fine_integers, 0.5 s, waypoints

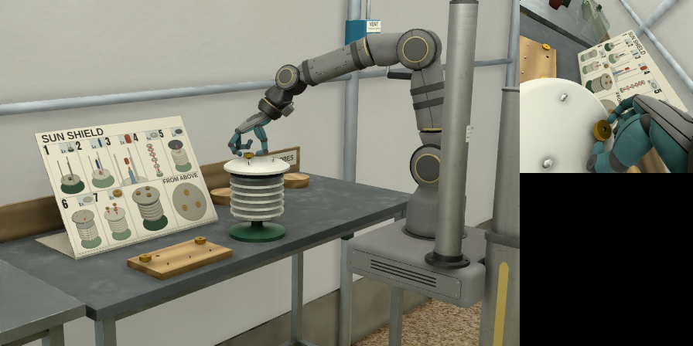R 468 199 1026, 0 -1 -100, 74 67 -1, 20, tips 14 16 91, 14 62 91, 5 36 62. Base. Camera -687 1350 1355, 68 -70 -22, -72 -70 0
46818,19921,102622,12664,28721,-184,1990,1351,1649,9086,1424,6172,9144,535,3626,6190,0,0,0

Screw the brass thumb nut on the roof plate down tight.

46923,20438,102685,-5154,30951,-69,1055,1452,2149,9086,1472,5376,9145,536,3629,6151,8,-11,0
